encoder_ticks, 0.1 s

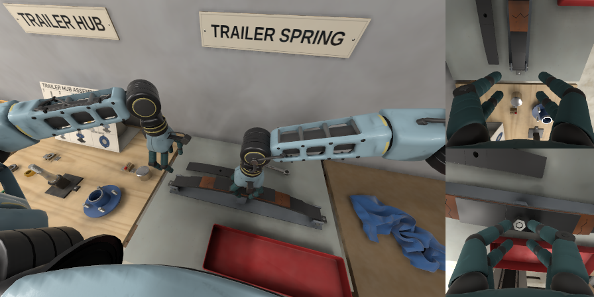R joints 108 16 -114 112 -80 67 -8, 359 -2 139, 0 0 -100, 15 -99 0, 23, tips 19 -20 131, 19 20 131, -19 19 131, -19 -19 131. L joints 107 73 -103 128 96 -90 55, 376 259 211, 0 0 -100, -100 0 0, 57, tips 19 37 131, 19 -36 131, -19 -36 131, -19 37 131. Torso joints 714. Base. Camera 129 20 611, 63 15 -76, 23 -97 0
3278,2226,753,3320,1142,2805,1955,23,19,-20,131,19,20,131,-19,19,131,-19,-19,131,3269,2876,881,3506,3144,1024,2672,57,19,37,131,19,-36,131,-19,-36,131,-19,37,131,714,0,0,2048

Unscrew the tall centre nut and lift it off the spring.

3295,2189,739,3296,1161,2786,2377,23,19,-20,131,19,19,131,-19,19,131,-19,-20,131,3269,2876,881,3506,3144,1024,2672,58,19,37,131,19,-37,131,-19,-37,131,-19,37,131,715,0,0,2048
